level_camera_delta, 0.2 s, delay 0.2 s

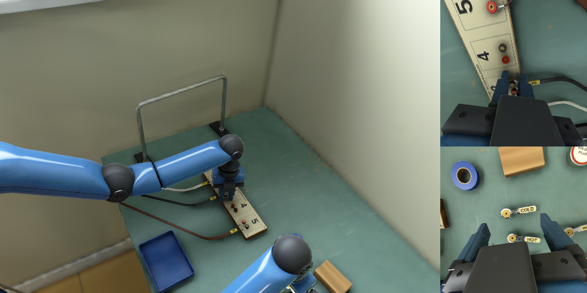R 225 795 334, 25 96 16, 57 -1 -82, 94. L 61 851 638, 0 100 0, -99 0 -11, 20. Camera 888, 3 70 71, 100 -5 0

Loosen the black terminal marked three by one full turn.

L492500502500579500480
